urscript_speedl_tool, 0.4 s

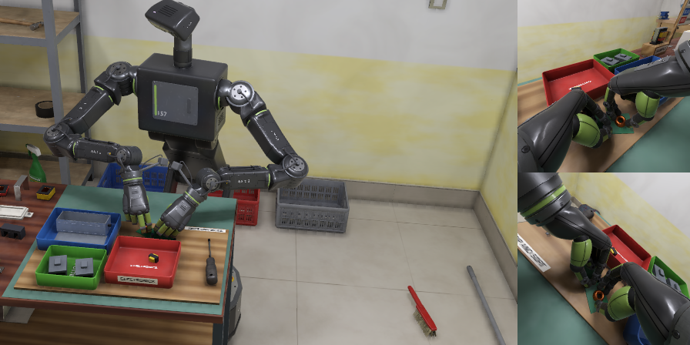R -272 1135 1545, 11 99 4, 24 1 -97, 16, tips 15 31 124, 24 63 125, 6 62 124, -10 41 57, -22 41 52. L -234 1135 1533, -54 82 18, 31 0 95, 0, tips 16 -34 123, 18 -46 123, 6 -44 73, -10 -40 65, -22 -39 59. Base. Camera 1165, 4 51 86, 100 -7 0

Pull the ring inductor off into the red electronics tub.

speedl(in_tool([0.000, 0.000, 0.000, 0.00, 0.00, 0.00]), a=5) # right
rq_move(250) # right
set_thumb([0.000, 0.000, 0.000]) # right
set_index([0.000, 0.000, 0.000]) # right
set_middle([0.000, 0.000, 0.000]) # right
set_ring([-0.002, 0.004, -0.003]) # right
set_little([0.000, 0.000, 0.000]) # right
speedl(in_tool([-0.002, 0.007, -0.003, -0.02, 0.01, 0.02]), a=5) # left
rq_move(245) # left
set_thumb([-0.004, 0.053, 0.014]) # left
set_index([-0.007, -0.062, 0.021]) # left
set_middle([0.000, 0.000, 0.006]) # left
set_ring([0.000, 0.000, 0.007]) # left
set_little([-0.001, 0.001, 0.006]) # left
set_base([0.000, 0.000, 0.000])
